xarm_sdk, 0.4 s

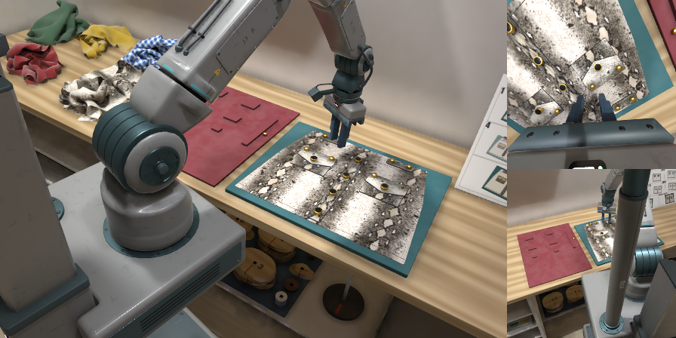R 613 -20 88, 0 0 -100, 36 93 0, 27. Base. Camera -211 -485 712, 58 53 -62, 70 -72 4
arm.set_servo_cartesian([613.4, -19.5, 88.3, -180.0, -0.1, 159.1])
arm.set_gripper_position(209)
base.move(0.0, 0.0, 0.0)

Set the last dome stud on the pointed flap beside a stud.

arm.set_servo_cartesian([595.9, 82.6, 83.6, -180.0, 0.1, 125.8])
base.move(-0.1, 0.0, 0.0)
